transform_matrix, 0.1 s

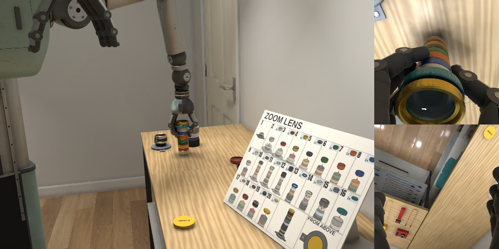R 515 45 1348, 0 0 -100, 0 100 0, 126, tips 0 -75 145, 23 74 147, 0 74 147, -23 74 147. L 29 685 944, 0 -1 -100, 75 66 -1, 36, tips 0 24 144, 23 -17 145, 0 -30 147, -23 -19 145. Base. Camera 1231 -270 1363, -75 61 -24, 64 77 -5
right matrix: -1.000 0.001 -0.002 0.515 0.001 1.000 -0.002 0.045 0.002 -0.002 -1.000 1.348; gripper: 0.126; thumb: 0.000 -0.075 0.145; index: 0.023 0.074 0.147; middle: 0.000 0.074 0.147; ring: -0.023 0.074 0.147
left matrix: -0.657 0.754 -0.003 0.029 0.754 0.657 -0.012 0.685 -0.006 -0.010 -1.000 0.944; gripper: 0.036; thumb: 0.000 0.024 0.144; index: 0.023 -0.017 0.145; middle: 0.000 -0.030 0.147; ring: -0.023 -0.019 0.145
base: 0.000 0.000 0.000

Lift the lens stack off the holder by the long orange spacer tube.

right matrix: -1.000 0.001 -0.003 0.515 0.001 1.000 -0.002 0.045 0.003 -0.002 -1.000 1.348
left matrix: -0.657 0.754 -0.004 0.029 0.754 0.657 -0.012 0.684 -0.007 -0.010 -1.000 0.945; gripper: 0.022; thumb: 0.000 0.002 0.136; index: 0.023 -0.011 0.142; middle: 0.000 -0.006 0.139; ring: -0.023 -0.010 0.142
